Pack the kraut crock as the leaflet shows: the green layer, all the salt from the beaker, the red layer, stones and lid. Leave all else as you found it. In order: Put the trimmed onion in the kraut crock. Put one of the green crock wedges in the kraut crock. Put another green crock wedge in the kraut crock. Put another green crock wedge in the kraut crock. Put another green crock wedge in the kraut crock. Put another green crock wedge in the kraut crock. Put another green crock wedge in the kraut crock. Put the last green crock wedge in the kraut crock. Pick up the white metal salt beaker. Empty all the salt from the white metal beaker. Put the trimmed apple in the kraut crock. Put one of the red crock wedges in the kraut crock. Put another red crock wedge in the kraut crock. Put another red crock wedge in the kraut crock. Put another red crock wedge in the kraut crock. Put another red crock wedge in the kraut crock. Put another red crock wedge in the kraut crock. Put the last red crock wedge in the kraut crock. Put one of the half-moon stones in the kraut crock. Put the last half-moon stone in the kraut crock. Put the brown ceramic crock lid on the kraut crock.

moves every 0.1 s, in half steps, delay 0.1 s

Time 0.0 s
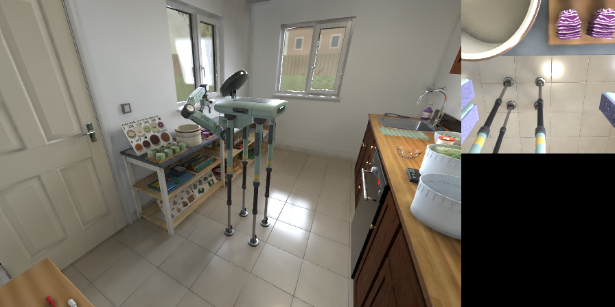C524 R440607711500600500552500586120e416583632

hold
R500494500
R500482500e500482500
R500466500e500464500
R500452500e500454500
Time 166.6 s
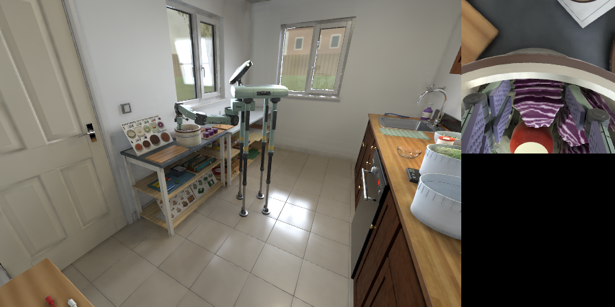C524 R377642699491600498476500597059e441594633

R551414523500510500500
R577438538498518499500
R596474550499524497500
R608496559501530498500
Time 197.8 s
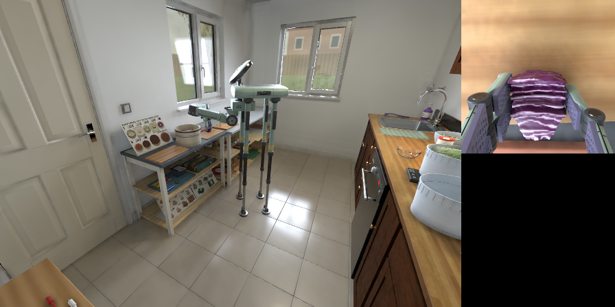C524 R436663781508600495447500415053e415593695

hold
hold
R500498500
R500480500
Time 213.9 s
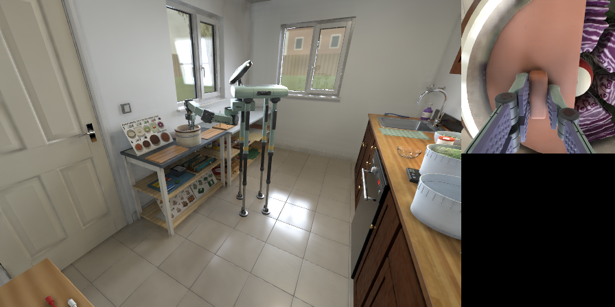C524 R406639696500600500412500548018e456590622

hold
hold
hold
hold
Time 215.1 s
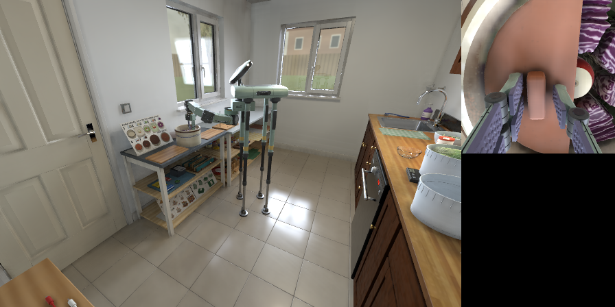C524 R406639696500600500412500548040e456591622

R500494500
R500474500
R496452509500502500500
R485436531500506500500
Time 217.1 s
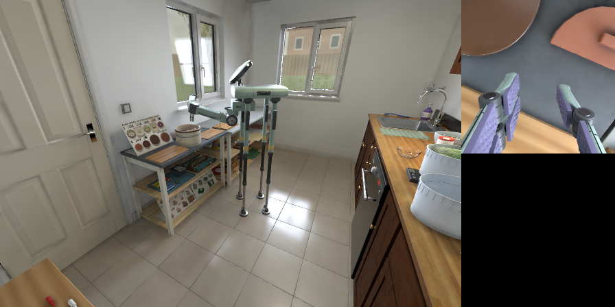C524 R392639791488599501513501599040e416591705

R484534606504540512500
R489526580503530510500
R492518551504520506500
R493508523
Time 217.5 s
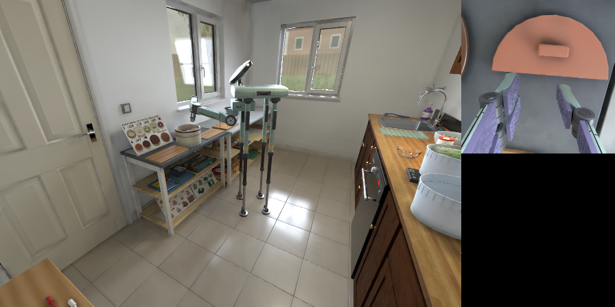C524 R389645812483598506538501593040e418595720

hold
hold
hold
hold
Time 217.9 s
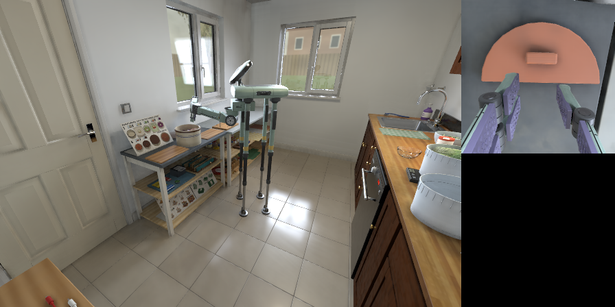C524 R389646813482598508540500592040e418595720

hold
hold
hold
hold
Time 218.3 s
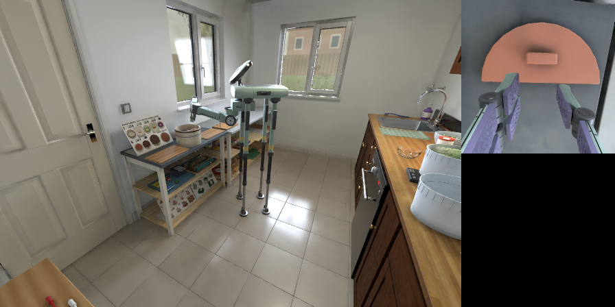C524 R389646813482598508540500592040e418595720

R493516506500502500528
R483536510
R473554517
R468560519
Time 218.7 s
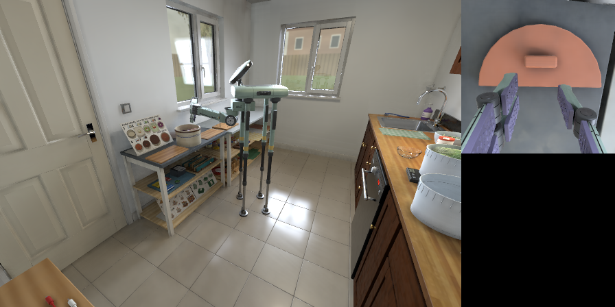C524 R386651815482598508541500591050e418599723

R477558514
R484552508
R490542504
R494532504
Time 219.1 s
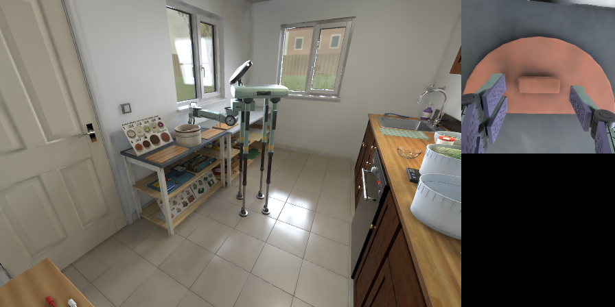C524 R381663818482598508541500591068e418605726

R497520503
hold
hold
hold
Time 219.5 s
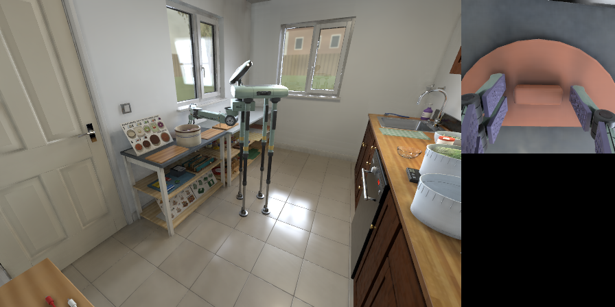C524 R381666818482598508541500591068e418606727

hold
hold
hold
hold
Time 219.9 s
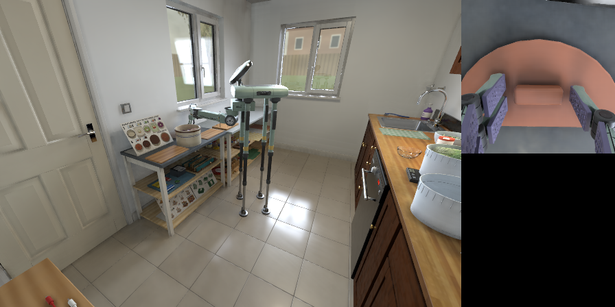C524 R381666818482598508541500591068e418606727

hold
R500500500500502500467
hold
hold
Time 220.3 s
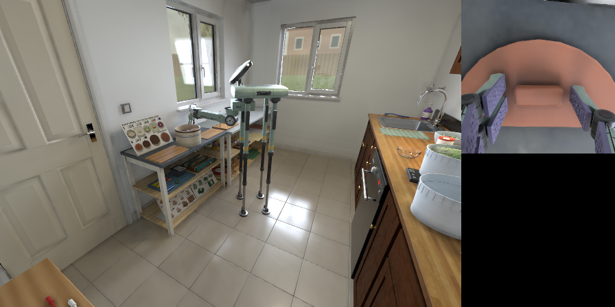C524 R381666818482598508541500591067e418606726

hold
hold
hold
hold
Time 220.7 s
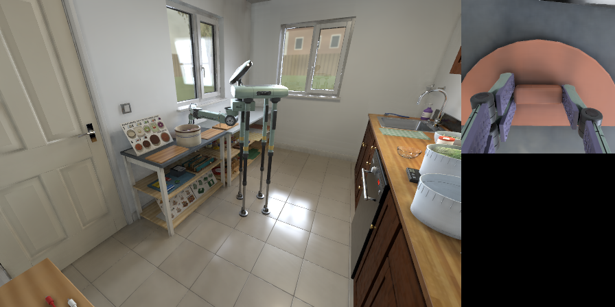C524 R381666818482598508542500591050e418606727

hold
R500498500
R503478497
R508452490
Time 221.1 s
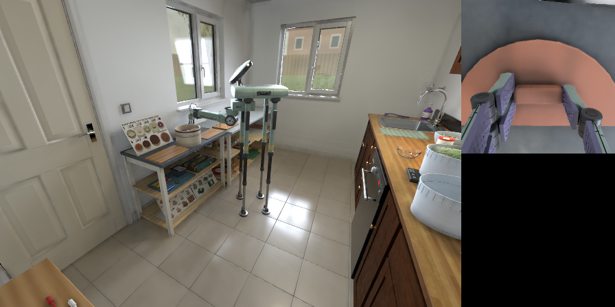C524 R381666818482598508541500591050e418605726

R510418470
R512404444
R506408418
R504422402500502500500
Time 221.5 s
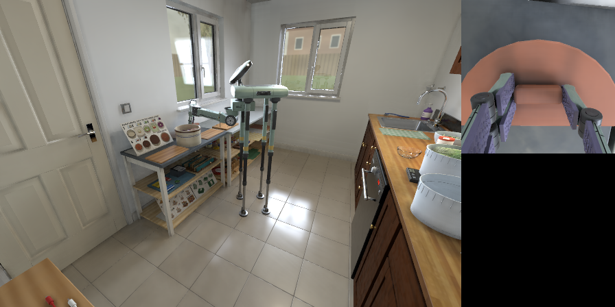C524 R383650810482598508541500591050e416596714

R500428394
R500428394500502500500
R501428392498504499500
R502428390
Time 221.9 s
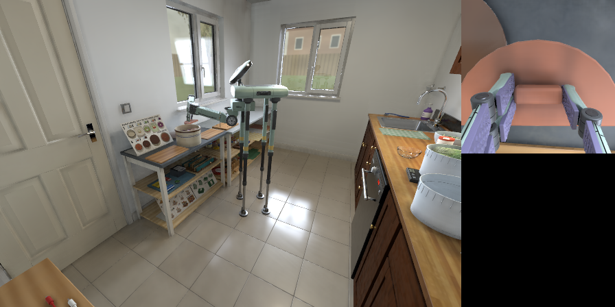C524 R383635787481598509543500590050e416588692

R501432392500502500500
R501438388500502500500
R503454382
R505472379498502499500
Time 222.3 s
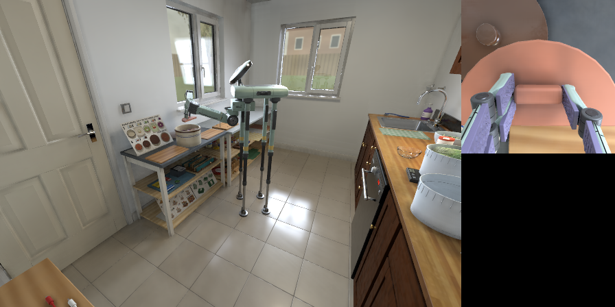C524 R384622764482598509545500589050e422583671

R505488377
R506496375500502500500
R507498373500504500500
R507498373
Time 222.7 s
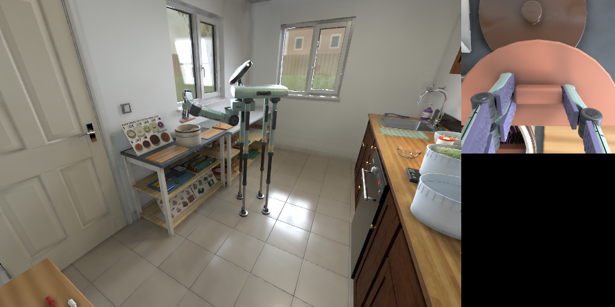C524 R385620737481598510547500589050e431587648

R506498379
R505498388498502499500
R503498413
R503496441
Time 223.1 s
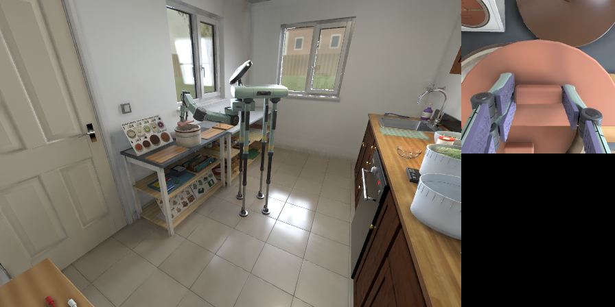C524 R386621712482598509548501588050e442591633

R502496475500500500500
R501496492
hold
hold
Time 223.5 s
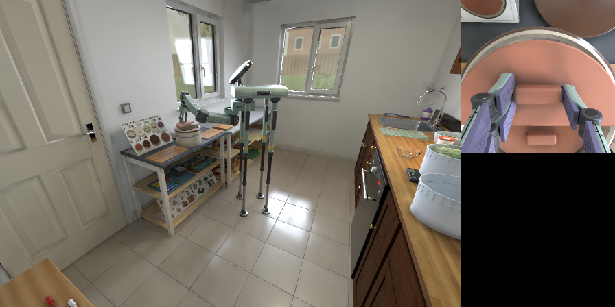C524 R386621707482598509548500588050e444592631

hold
hold
hold
hold
hold
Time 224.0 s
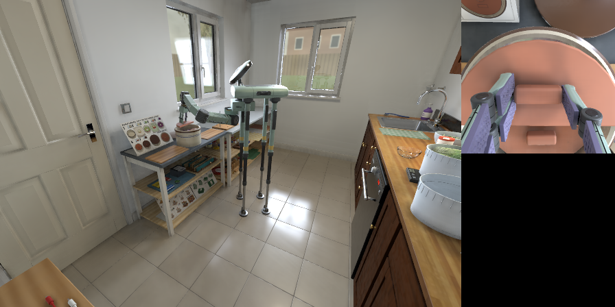C524 R386621707482598509548500588050e444592631

hold
R501512498
R501532498
R500550500
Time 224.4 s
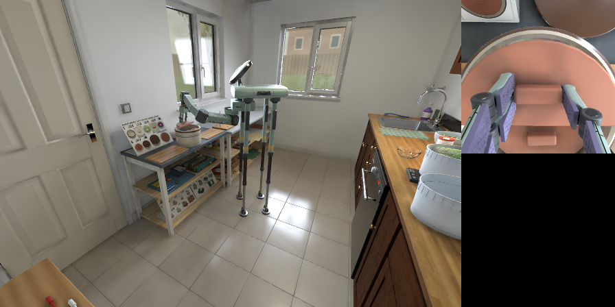C524 R386623707482598509548501588050e444594630

R502556501
R503548499
R500534500
R500526500
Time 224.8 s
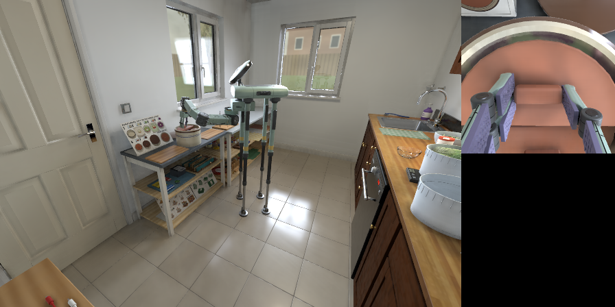C524 R386635707482598509548500588050e444600628

R502520501
R503510499
hold
hold
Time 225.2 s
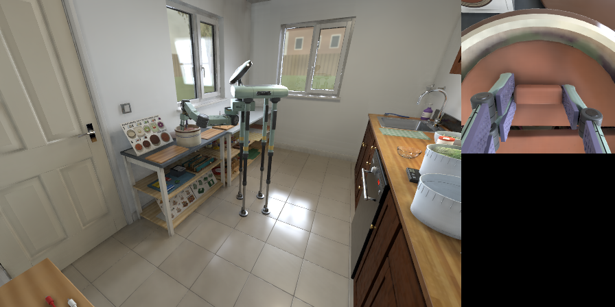C524 R386639707482598509548500588050e444601628

hold
hold
hold
R500500500
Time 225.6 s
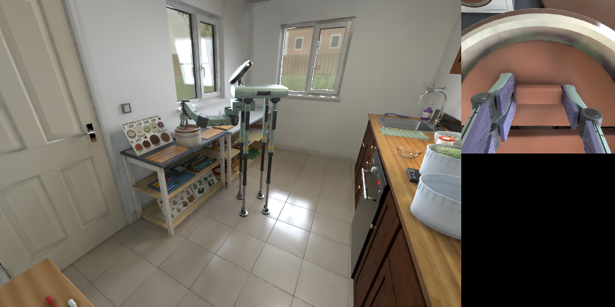C524 R386639707482598509548500588050e444601628

R500504500500500500514
hold
hold
hold
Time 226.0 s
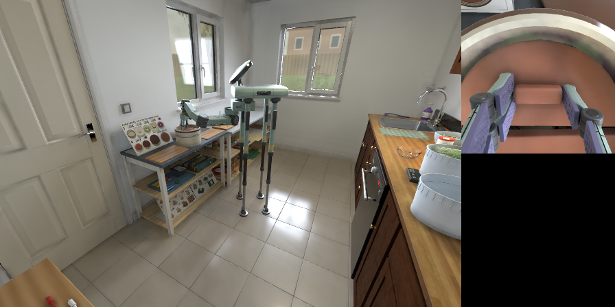C524 R386639707482598509548500588057e444601628

hold
hold
R500496500
R500478500
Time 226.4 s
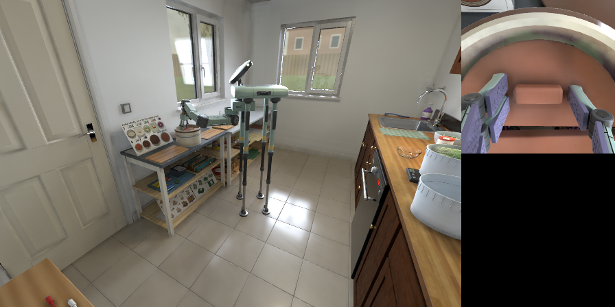C524 R386639707482598509548500588064e444601628

R501456503
R501438513
R494436530
R470458561500496500500
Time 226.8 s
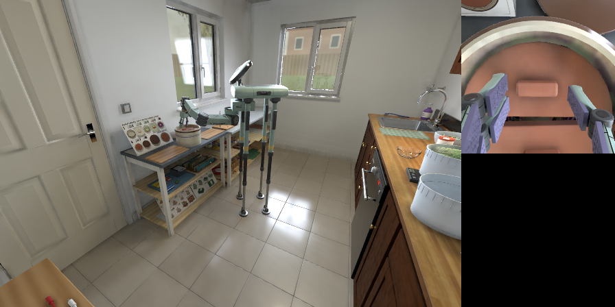C524 R386629709482598509548500588064e442595631

R448488589500494500500
R438502602500494500500
R438508604500494500500
R441522597501494503500
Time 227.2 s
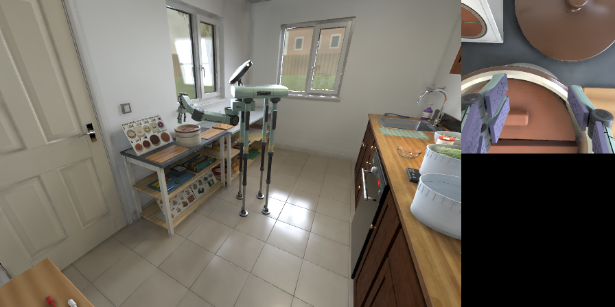C524 R375626728483598509545500589064e428590650

R442540593501494503500
R452562580502494501500
R460570566502494501500
R470562546
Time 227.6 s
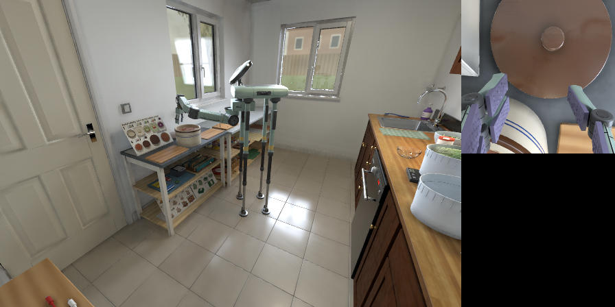C524 R364636746483598508541500591064e419594667

R482542529
R493520512
hold
hold
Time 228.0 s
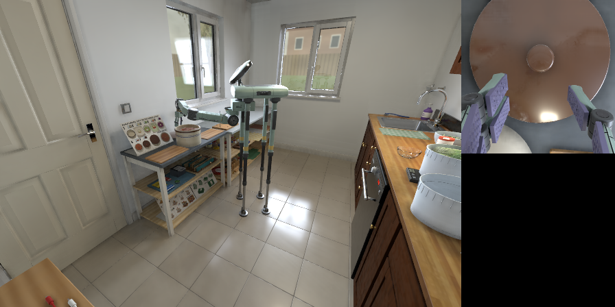C524 R361643752482598508540500592064e418597670

hold
hold
hold
hold
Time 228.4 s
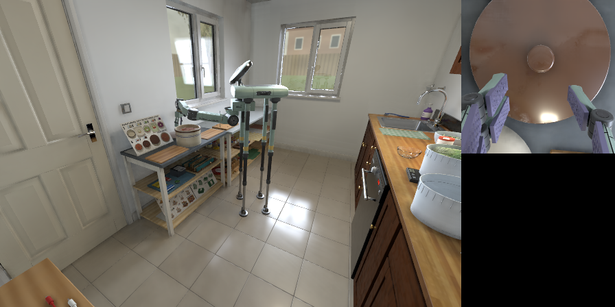C524 R361643752482598508540500592064e418597670

R500502500
R497504501
R489518506
R480536511
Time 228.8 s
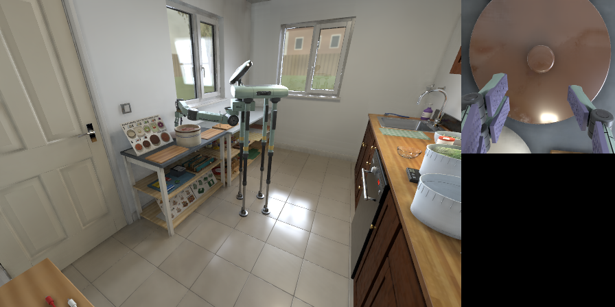C524 R361643752482598508540500592064e417598670

R473556517e486536524
R469564518
R475560513
R484550507
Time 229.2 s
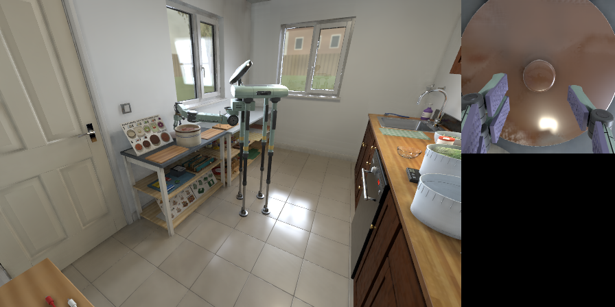C524 R355655755482598508540499592064e415605675

R490542504499498502500
R494538504
R497522503
hold
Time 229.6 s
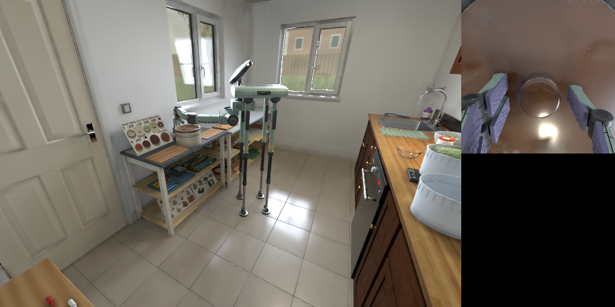C524 R353664756482598508539500592064e414609677

hold
hold
hold
hold
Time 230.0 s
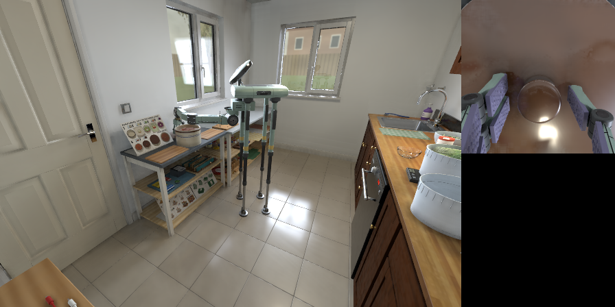C524 R353664756482598508539500592064e414609677

hold
hold
hold
hold
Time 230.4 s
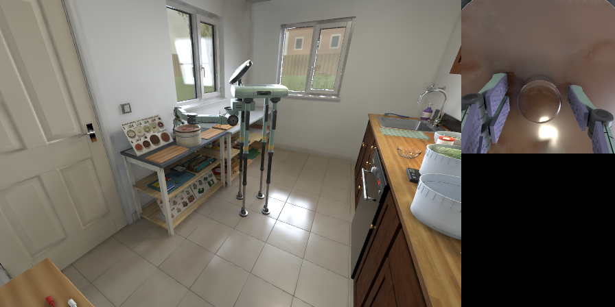C524 R353664756482598508539500592064e414609676

hold
hold
R500500500500500500460
R500500500500500500460
R500500500500500500460
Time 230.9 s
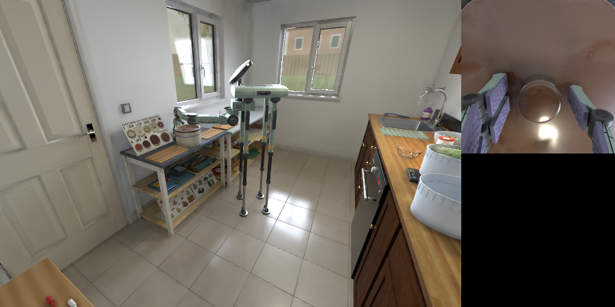C524 R353664756482598508539500592062e414609677

R500500500500500500463
hold
hold
hold
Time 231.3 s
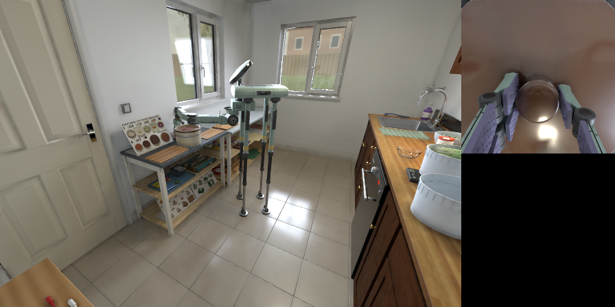C524 R353664757482598508539500592040e414609677

hold
hold
hold
R502488496
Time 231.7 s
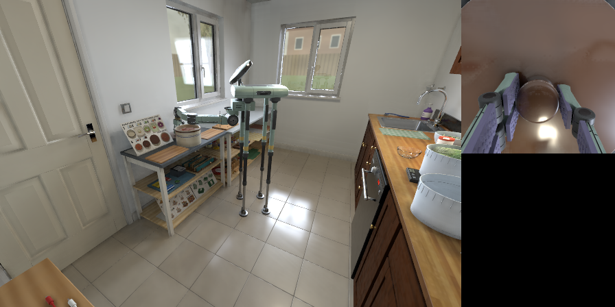C524 R353664757482598508539500592040e414609677

R507464494500500500500
R509422495
R507380499
R504352502
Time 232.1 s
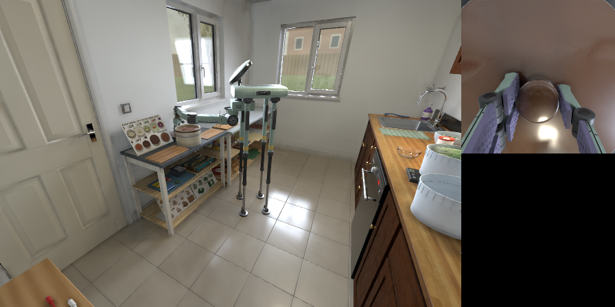C524 R354656755482598508539500592040e415602676

R498350504
R506358492
R524378469
R544408440
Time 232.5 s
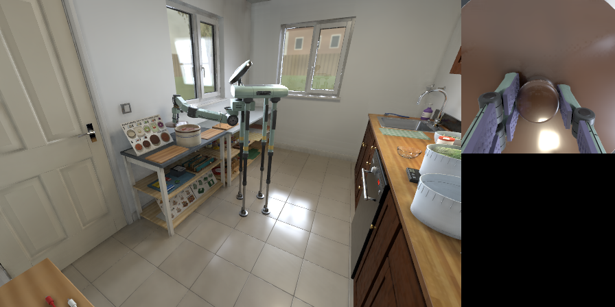C524 R355627754482598508539500592040e418589677

R565450414
R578484400
R585494394e551512382
R586492395e556518391
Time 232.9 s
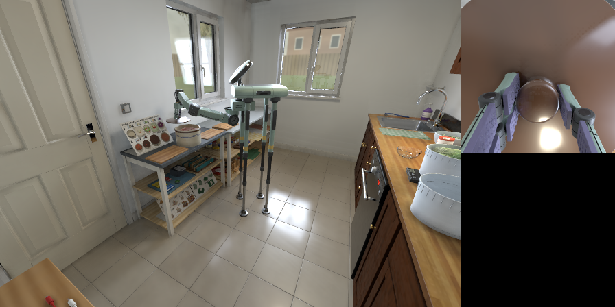C524 R369619736481598508539500592040e427587654

R585494399e563514398
R583496398e573512402
R580494401e575516412
R570494414e571514428
